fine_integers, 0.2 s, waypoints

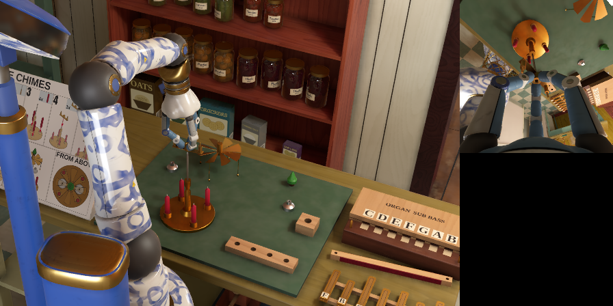R 459 -3 242, -1 -15 -99, 22 -96 15, 10, tips 0 -13 146, 11 6 145, -12 6 145. Base. Camera -922 -375 1246, 80 15 -59, 21 -98 4
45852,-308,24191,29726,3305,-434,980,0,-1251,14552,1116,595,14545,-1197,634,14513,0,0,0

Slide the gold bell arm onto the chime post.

45863,-364,23716,30203,3152,-386,0,0,-206,14039,-248,-171,13758,10,-136,13808,-9,1,-1
